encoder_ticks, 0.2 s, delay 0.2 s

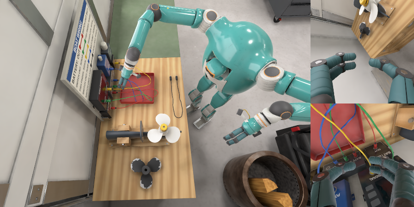R joints 102 63 -83 83 80 -65 2, 662 -250 172, 47 -1 -88, 63 71 32, 27, tips 0 -23 129, 12 21 130, -12 22 131. L joints 91 125 -60 139 -94 47 -126, 436 345 331, 78 -10 -62, -63 -7 -78, 26, tips 0 23 129, 12 -21 130, -12 -21 131. Torso joints 458. Base. Camera 766 306 1063, -21 -34 -92, -84 55 -1
3207,2767,1108,2997,2957,1309,2072,27,0,-23,129,12,21,130,-12,22,131,3089,3469,1370,3626,976,2584,611,26,0,23,129,12,-21,130,-12,-21,131,458,0,0,2048

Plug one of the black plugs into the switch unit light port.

3193,2894,1095,3374,2795,1270,2581,27,0,-22,129,12,21,130,-12,22,130,3090,3469,1371,3626,978,2585,610,26,0,23,129,12,-21,130,-12,-21,131,457,0,0,2048
